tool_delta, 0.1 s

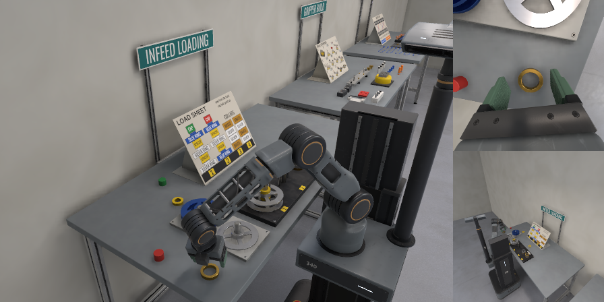R -60 768 757, 10 93 36, 97 -1 -25, 73. Base. Camera 824, -1 48 88, 100 1 0

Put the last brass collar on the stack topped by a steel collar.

R497500508 B500500500
